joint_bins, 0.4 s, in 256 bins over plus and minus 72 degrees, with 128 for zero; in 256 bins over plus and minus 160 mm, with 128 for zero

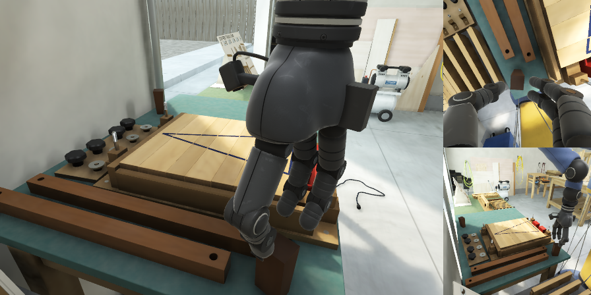R joints 99 2 -121 122 -59 -9 -53, 473 110 115, 1 1 -100, -19 -98 -1, 44, tips 0 -34 177, 15 33 178, -15 32 178. Torso joints 844. Base. Camera 416 316 310, 49 -74 -46, -83 -55 1

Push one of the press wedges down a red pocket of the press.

127 127 127 127 128 127 128 73 128 128 128 128 128 128 128 128 128 128 128 128 128
